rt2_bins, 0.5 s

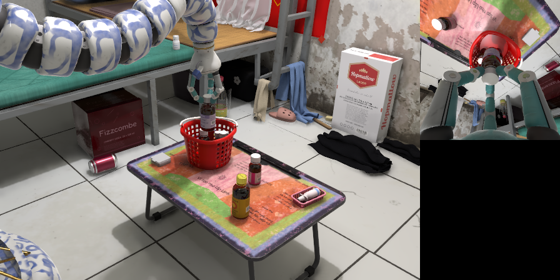R 817 -50 495, 10 2 -99, -9 100 1, 24, tips 0 -19 146, 18 10 146, -18 11 145. Camera 42 -955 980, 58 67 -47, 75 -66 -1

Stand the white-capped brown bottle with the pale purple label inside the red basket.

0 128 128 63 127 127 128 237 128 128 128 128 128 128 128 128 128
